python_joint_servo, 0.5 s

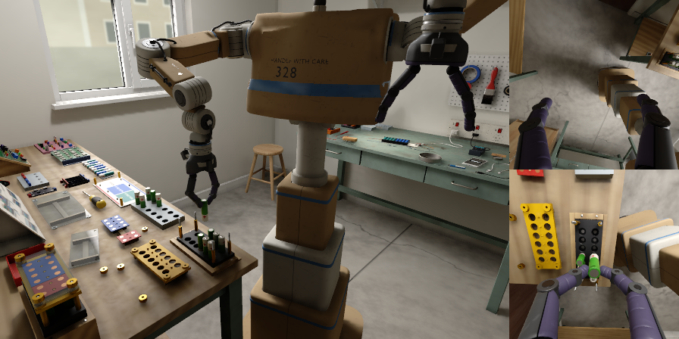R joints 83 27 -110 101 -68 -11 3, 349 -207 953, 0 1 -100, -94 34 0, 12, tips 0 -14 145, 0 14 146. L joints 135 39 -116 108 -84 33 -117, 362 305 1242, 0 0 -100, 0 -100 0, 126, tips 0 75 146, 0 -74 147. Torso joints 667. Base. Camera 1022 276 1371, -84 -40 -36, -43 90 0
right.servo_j([1.442, 0.463, -1.915, 1.758, -1.186, -0.193, 0.059])
right.gripper.move(0.012)
right.move_thumb(0.000, -0.014, 0.145)
right.move_index(0.000, 0.014, 0.146)
left.servo_j([2.349, 0.687, -2.029, 1.887, -1.463, 0.571, -2.047])
left.gripper.move(0.126)
left.move_thumb(0.000, 0.075, 0.146)
left.move_index(0.000, -0.074, 0.147)
torso.move(0.667)
base.move(0.000, 0.000, 0.000)

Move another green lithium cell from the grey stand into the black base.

right.servo_j([1.384, 0.435, -1.939, 1.678, -1.142, -0.218, 0.008])
right.gripper.move(0.000)
right.move_thumb(0.000, 0.001, 0.139)
right.move_index(0.000, -0.008, 0.135)
